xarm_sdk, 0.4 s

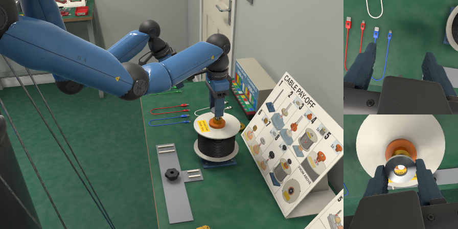R 591 96 1007, 1 0 -100, 7 -100 0, 43. L 494 308 1019, 42 0 -91, 0 -100 0, 70. Base. Camera 325 -858 1630, 10 83 -54, 99 -14 -4
right.set_servo_cartesian([590.5, 95.9, 1006.7, 179.8, -0.7, 4.2])
right.set_gripper_position(389)
left.set_servo_cartesian([494.3, 307.9, 1019.0, -180.0, -24.7, 0.0])
left.set_gripper_position(630)
base.move(0.0, 0.0, 0.0)

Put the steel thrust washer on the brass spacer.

right.set_servo_cartesian([590.1, 94.2, 1003.8, 179.7, -0.7, 4.2])
right.set_gripper_position(297)
left.set_servo_cartesian([494.2, 307.8, 1019.1, -180.0, -24.7, 0.0])
base.move(-0.1, 0.0, 0.0)
